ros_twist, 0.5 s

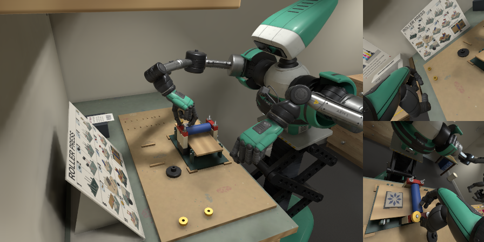R 512 -32 949, 0 0 -100, -84 55 0, 25, tips 7 29 122, 23 70 125, 6 70 125, -10 40 66, -22 39 59. L 457 312 984, 1 0 -100, -100 0 -1, 12, tips 17 -28 107, 17 -66 108, 7 -43 74, -10 -40 66, -21 -39 59. Base. Camera 831 766 1415, -32 -82 -47, -93 36 1

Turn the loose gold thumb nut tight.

right_twist: {linear: {x: -0.034, y: -0.015, z: -0.001}, angular: {x: 0.00, y: 0.00, z: 0.00}}
right_gripper: {position: 0.028}
right_thumb: {thumb_x: 0.016, thumb_y: -0.004, thumb_z: 0.003}
right_index: {index_x: 0.000, index_y: 0.000, index_z: 0.000}
right_middle: {middle_x: 0.000, middle_y: 0.000, middle_z: 0.000}
right_ring: {ring_x: 0.000, ring_y: 0.000, ring_z: 0.000}
right_little: {little_x: 0.000, little_y: 0.000, little_z: 0.000}
left_twist: {linear: {x: 0.000, y: 0.000, z: 0.000}, angular: {x: 0.00, y: 0.00, z: 0.00}}
left_gripper: {position: 0.013}
left_thumb: {thumb_x: 0.000, thumb_y: 0.000, thumb_z: 0.000}
left_index: {index_x: 0.000, index_y: 0.000, index_z: 0.000}
left_middle: {middle_x: 0.000, middle_y: 0.000, middle_z: 0.000}
left_ring: {ring_x: 0.000, ring_y: 0.000, ring_z: 0.000}
left_little: {little_x: 0.000, little_y: 0.000, little_z: 0.000}
cmd_vel: {linear: {x: 0.001, y: 0.000}, angular: {z: -0.001}}
